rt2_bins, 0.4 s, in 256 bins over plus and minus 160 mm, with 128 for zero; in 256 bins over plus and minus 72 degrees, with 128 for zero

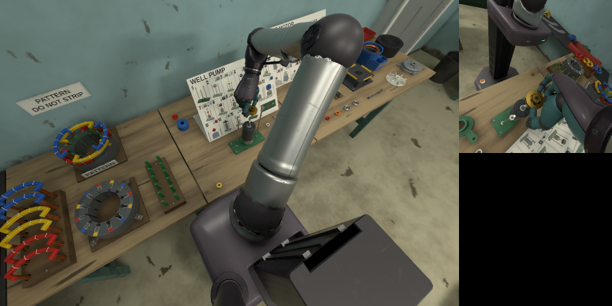R 393 -213 217, -14 -7 -99, -50 87 0, 24, tips 16 20 106, 17 73 107, 6 45 65, -10 43 57, -22 41 52. Base. Head -31 60. Camera -1 118 779, 43 -25 -87, -51 -86 0

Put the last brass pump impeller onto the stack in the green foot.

0 128 128 99 128 128 128 232 128 131 127 128 125 127 128 128 127 127 128 127 128 129 128 128 128 128 128 128
